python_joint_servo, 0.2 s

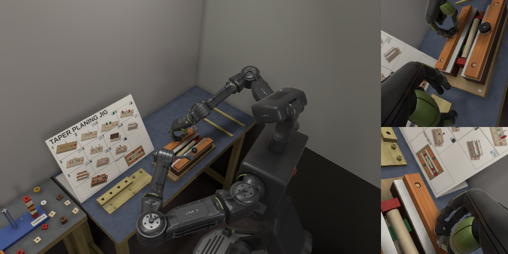R joints 104 39 -115 112 59 -48 64, 497 -90 100, 0 0 -100, 91 42 0, 18, tips 8 28 123, 22 60 125, -1 61 125, -10 43 56, -22 41 51. L joints 90 57 -91 123 78 -54 20, 422 124 138, 0 0 -100, -64 77 0, 37, tips 15 -21 124, 24 -72 126, 6 -73 125, -10 -40 66, -22 -39 59. Torso joints 440. Base. Camera -57 835 1204, 34 -64 -68, -85 -52 7
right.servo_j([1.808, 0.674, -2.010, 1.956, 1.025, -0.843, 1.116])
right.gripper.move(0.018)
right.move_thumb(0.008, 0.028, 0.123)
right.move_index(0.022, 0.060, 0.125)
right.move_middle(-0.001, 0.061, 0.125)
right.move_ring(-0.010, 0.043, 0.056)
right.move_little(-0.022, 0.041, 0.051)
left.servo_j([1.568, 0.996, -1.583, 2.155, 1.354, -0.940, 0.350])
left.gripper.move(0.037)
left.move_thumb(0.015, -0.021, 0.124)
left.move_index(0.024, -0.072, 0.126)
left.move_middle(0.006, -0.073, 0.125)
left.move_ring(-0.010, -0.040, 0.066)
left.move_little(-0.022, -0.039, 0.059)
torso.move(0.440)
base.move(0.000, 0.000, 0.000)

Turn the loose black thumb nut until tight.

right.servo_j([1.809, 0.673, -2.010, 1.955, 1.023, -0.849, 1.126])
right.gripper.move(0.003)
right.move_thumb(0.025, 0.066, 0.106)
right.move_index(0.020, 0.040, 0.116)
right.move_middle(0.005, 0.041, 0.114)
right.move_little(-0.021, 0.041, 0.051)
left.move_thumb(0.015, -0.020, 0.124)
left.move_index(0.024, -0.073, 0.126)
left.move_middle(0.006, -0.072, 0.125)
left.move_little(-0.021, -0.039, 0.059)
